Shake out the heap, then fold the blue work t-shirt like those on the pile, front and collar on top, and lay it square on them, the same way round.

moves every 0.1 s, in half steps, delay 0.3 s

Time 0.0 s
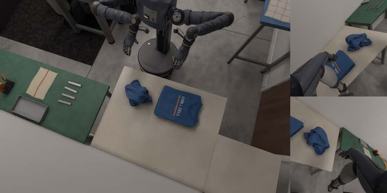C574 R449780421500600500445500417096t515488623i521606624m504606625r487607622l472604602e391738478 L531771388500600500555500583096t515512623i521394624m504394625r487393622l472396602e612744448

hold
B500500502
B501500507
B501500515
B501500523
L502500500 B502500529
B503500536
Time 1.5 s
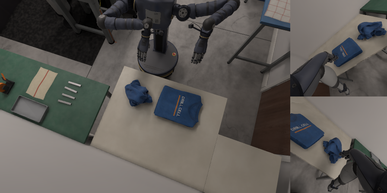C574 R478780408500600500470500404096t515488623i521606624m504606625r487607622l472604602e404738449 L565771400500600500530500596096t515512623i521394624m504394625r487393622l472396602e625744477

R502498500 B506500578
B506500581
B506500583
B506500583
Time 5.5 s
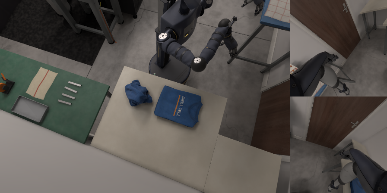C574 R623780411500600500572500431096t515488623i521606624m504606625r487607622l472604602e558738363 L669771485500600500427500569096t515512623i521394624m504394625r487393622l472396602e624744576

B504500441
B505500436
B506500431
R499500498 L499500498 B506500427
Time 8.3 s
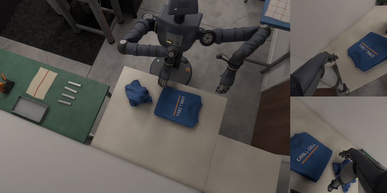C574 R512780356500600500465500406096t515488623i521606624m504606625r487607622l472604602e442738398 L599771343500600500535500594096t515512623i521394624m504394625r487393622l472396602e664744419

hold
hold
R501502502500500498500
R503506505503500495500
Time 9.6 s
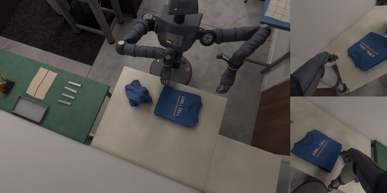C574 R519785363525595517466525409096t515488623i521606624m504606625r487607622l472604602e438741399 L599771343500600500534500594096t515512623i521394624m504394625r487393622l472396602e664744420

R544476541544522443500e468528515
R543462537550526438500e467530517
R539448528554530437500e467532519
R531432516561536434500e464536522
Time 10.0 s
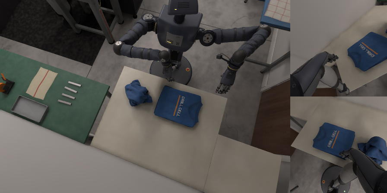C574 R530784373559573535472559424096t515488623i521606624m504606625r487607622l472604602e432746401 L599771343500600500534500594096t515512623i521394624m504394625r487393622l472396602e664744420

R520422501565540433500e463536526
R505414481569544432500e465534529
R486410462576546432500e464538531
R468414443580548430500e466538533
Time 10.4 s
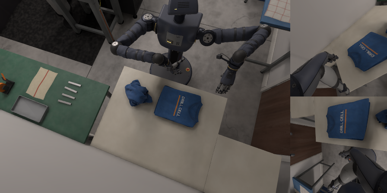C574 R540771379591520536496591460096t515488623i521606624m504606625r487607622l472604602e425752406 L599771343500600500534500594096t515512623i521394624m504394625r487393622l472396602e664744420

R446426424584550431500e467538535
R425442408588552432500e466538539 Le500498502
R406464400590552433500e468536540
R388494398592552433500e469536544
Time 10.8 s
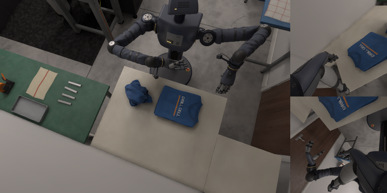C574 R538750370592461496539592508096t515488623i521606624m504606625r487607622l472604602e417759412 L599771343500600500534500594096t515512623i521394624m504394625r487393622l472396602e664744420

R376524399594552434500
R365552409595552436500
R348568421591556435500
R313564438586564432500e470530565
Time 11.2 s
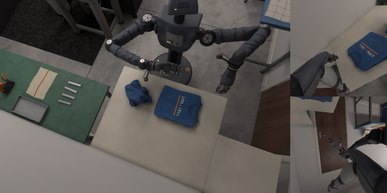C574 R517741346552449432584543532096t515488623i521606624m504606625r487607622l472604602e410767421 L599771343500600500534500594096t515512623i521394624m504394625r487393622l472396602e664744420

R277552462576570430500e469530579
R261550495568572430500e471520588
R269552528563572433500e475514591
R295554559558566436500e481508588
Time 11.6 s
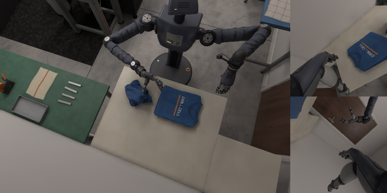C574 R480755327498498400598481498096t515488623i521606624m504606625r487607622l472604602e404773433 L599771343500600500534500594096t515512623i521394624m504394625r487393622l472396602e664743420

R327554582553562439500e486502585
R356548598549556442500e491498580
R385540606544550445500e495490575
R411530608541544450500e498484571
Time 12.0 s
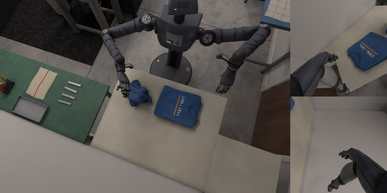C574 R430769332464555424562454437096t515488623i521606624m504606625r487607622l472604602e399776452 L599771343500600500534500594096t515512623i521394624m504394625r487393622l472396602e664743420

R432518607537540455500e500478560
R451510604534534461500e503478556
R465502595530530468500e504480544
R473496582524528475500e506484536
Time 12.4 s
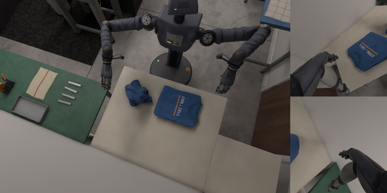C574 R404780356474589462514465408096t515488623i521606624m504606625r487607622l472604602e397774470 L599771343500600500534500594096t515512623i521394624m504394625r487393622l472396602e664743420

R473492570521526480500
R474492558518522486500
R477490544512520493500
R484492533509516496500
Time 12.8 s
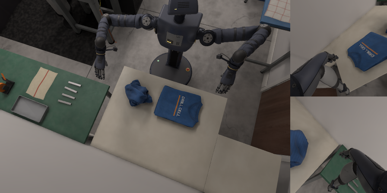C574 R396782378492599487484486402096t515488623i521606624m504606625r487607622l472604602e398769481 L599771343500600500534500594096t515512623i521394624m504394625r487393622l472396602e664743420

R488494524507512497500
R492496515504506499500
R497498505502502499500
hold
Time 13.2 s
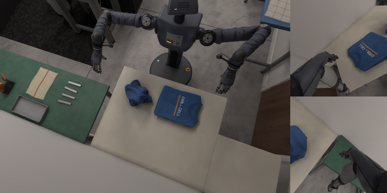C574 R392780389499600498469498405096t515488623i521606624m504606625r487607622l472604602e399766486 L599771343500600500534500594096t515512623i521394624m504394625r487393622l472396602e664743420

hold
Le503512495
Le506530483
Le506542473
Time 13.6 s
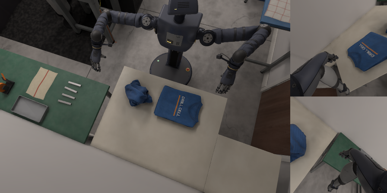C574 R391780391500600500466500406096t515488623i521606624m504606625r487607622l472604602e399766486 L599771343500600500534500594096t515512623i521394624m504394625r487393622l472396602e664743420

Le504540472
Le502536474
Le502536476
Le499530477
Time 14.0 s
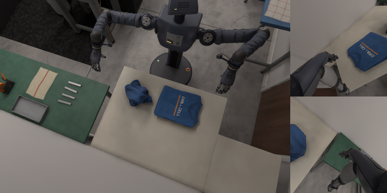C574 R391780391500600500466500406096t515488623i521606624m504606625r487607622l472604602e399766486 L599771344500600500534500594096t515512623i521394624m504394625r487393622l472396602e665749417

Le498522481
Le498522481
L496500501t500494501i500506501m500507500r500507500l500505503
L483502504500504500500t500489501i500512501m500512500r500512500l500509505
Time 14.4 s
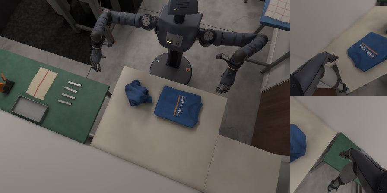C574 R391780391500600500466500406096t515488623i521606624m504606625r487607622l472604602e399766486 L599771343500600500535500594096t515512623i521394624m504394625r487393622l472396602e665756411

L465506508500510500500t500488501i500513501m500512500r500512500l501509504
L445510514500514500500t500488500i500511500m500512500r500512500l501510504
L433512515500516500500t500488500i500511500m500512500r500512500l500508503
L424512517500520500500t500497500i500501500m500501500r500506500
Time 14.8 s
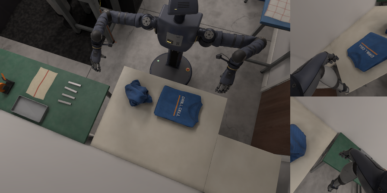C574 R391780391500600500466500406096t515488623i521606624m504606625r487607622l472604602e399766486 L598771344500600500536500593089t515506624i521402626m504401625r488400622l472401605e665759408

L420514518500520500500t500486500i500506500m500503500r500505500l500505500
L420516518500520500500t500496500i500503500m500504500
L419516520500520500500t500489499i500506499e460514425
Re501504496 L419514520500520500500t500503500i500501500e453510427
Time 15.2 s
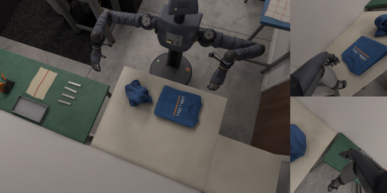C574 R391780391500600500466500406096t515488623i521606624m504606625r487607622l472604602e399766486 L584773347500600500547500588064t515492624i521414626m504414625r488415622l472411609e661762397

L419514520500522502500
L420516518500522502500
L420518518500520500500
L420518518500520500500
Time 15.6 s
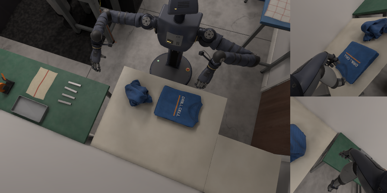C574 R391780391500600500466500406096t515488623i521606624m504606625r487607622l472604602e399766486 L566777351500600500560500580051t515484624i521419625m504417625r488417622l472415609e652765379

L420518518500520500500
L420518518500520500500
L420518518500520502500
L420518518500520502500
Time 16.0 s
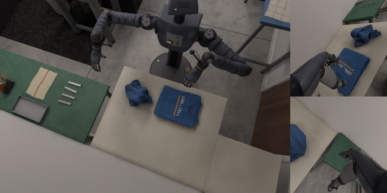C574 R391780391500600500466500406096t515488623i521606624m504606625r487607622l472604602e399766486 L548781355500600500572500569056t515488625i521418626m504418625r488417622l472415609e638768364

L422520519500520500500
L422520519500520500500
L422520519500522502500
L420520516500522502500
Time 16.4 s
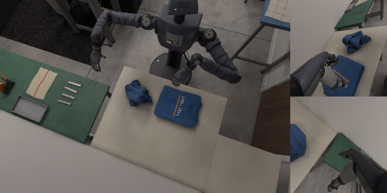C574 R391780391500600500466500406096t515488623i521606624m504606625r487607622l472604602e399766486 L530785359500600500582500557056t515489625i521418626m504418625r488417622l472415609e621771353

L420520516501522502500e431506486
L420520518500522500500e431504488
L417518520500522502500
L415518521500524502500
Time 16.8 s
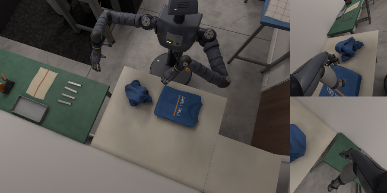C574 R391780391500600500466500406096t515488623i521606624m504606625r487607622l472604602e399766486 L512789363500600500590500543056t515489625i521418626m504418625r488417622l472415609e604774348

L415520519500524502500
L415520519500524502500
L415522519500524500500
L417522520500522500500e428500510
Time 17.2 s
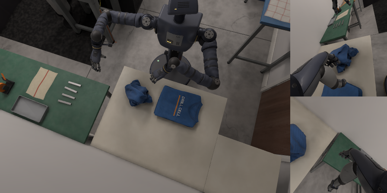C574 R391780391500600500466500406096t515488623i521606624m504606625r487607622l472604602e399766486 L494794367500600500596500526056t515489625i521418626m504418625r488417622l472415609e587775346

L419524520500522502500e436498512
L422524517500524502500e439500514
L425526515500524502500
L429530512500524502500
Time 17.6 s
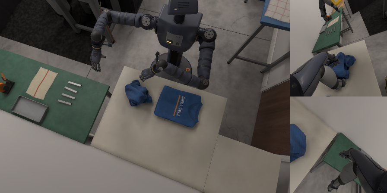C574 R391780391500600500466500406096t515488623i521606624m504606625r487607622l472604602e399766486 L475799372501600500600499508056t515489625i521418626m504418625r488417622l472415609e570777347

L434534511501522502500
L438536510501520502500e452504522
L443542507500516502500e459486517
L448552504500510502500e463484516
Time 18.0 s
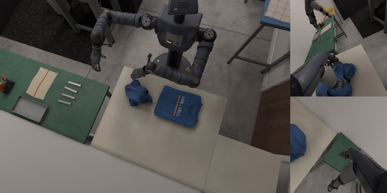C574 R391780391500600500466500406096t515488623i521606624m504606625r487607622l472604602e399766486 L458805375501600500599499490056t515489625i521418626m504418625r488417622l472415609e556778351

L454562504500506500500e463486518
L459566501500504500500e466502521
L467560499500504502500e473520520
L478548499e482524516
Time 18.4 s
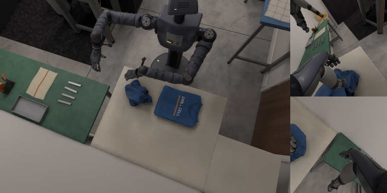C574 R391780391500600500466500406096t515488623i521606624m504606625r487607622l472604602e399766486 L445815377500600500597500478056t515489625i521418626m504418625r488417622l472415609e545777356

L486532499
L494514501
hold
hold
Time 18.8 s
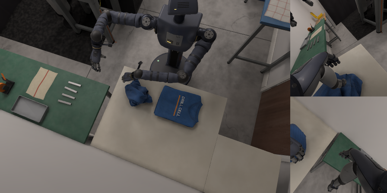C574 R391780391500600500466500406096t515488623i521606624m504606625r487607622l472604602e399766486 L437828377500600500597500475056t515489625i521418626m504418625r488417622l472415609e539779361

hold
L501506496
L501512496
L501520494
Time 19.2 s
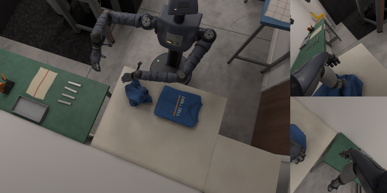C574 R391780391500600500466500406096t515488623i521606624m504606625r487607622l472604602e399767486 L436830377500600500597500475056t515489625i521418626m504418625r488417622l472415609e538780361

L500526492
L499530494
L499532494
L499532494
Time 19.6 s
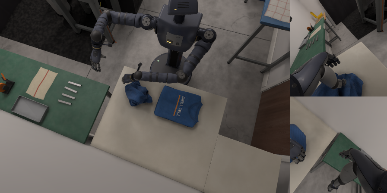C574 R391780391500600500466500406096t515488623i521606624m504606625r487607622l472604602e399767486 L436833376500600500597500475056t515489625i521418626m504418625r488417622l472415609e538782362

L501532496
L501530496
L501528496
L500522498
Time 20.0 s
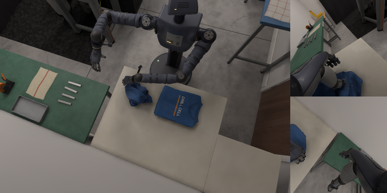C574 R391780391500600500466500406096t515488623i521606624m504606625r487607622l472604602e399767486 L436840375500600500597500475056t515489625i521418626m504418625r488417622l472415609e538786363

L500516498
hold
hold
hold
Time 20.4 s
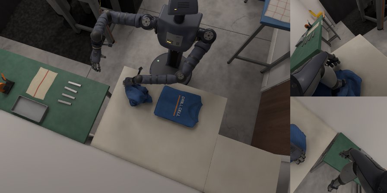C574 R391780391500600500466500406096t515488623i521606624m504606625r487607622l472604602e399767486 L436845374500600500597500475056t515489625i521418626m504418625r488417622l472415609e538789364

L500506500
L502508500
L502510500
L502512499
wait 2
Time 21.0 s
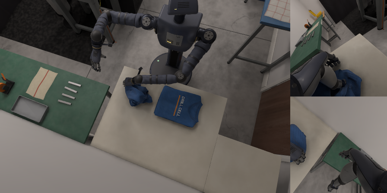C574 R391780391500600500466500406096t515488623i521606624m504606625r487607622l472604602e399766486 L436846374500600499597500475056t515489624i521418626m504418625r488417622l472415609e538790364

Lt500495500i500505500m500505500r500505500l500507500
hold
Li500505500m500505500r500505500l500506500
Lt500495500i500506500m500505500r500505500l500506500
Li500506500m500505500r500505500l500506500
Li500506500m500505500r500505500l500506500
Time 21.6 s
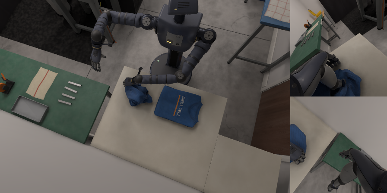C574 R391780391500600500466500406096t515488623i521606624m504606625r487607622l472604602e399766486 L436846374501600499597499475051t515488624i521422626m504421625r488421622l472421609e537790365

Lt500494500i500506500m500505500r500505500l500506500
Li500506500m500505500r500505500l500505500
Lt500499500i500506500m500505500r500505500l500505500
Li500506500m500505500r500505500l500505500
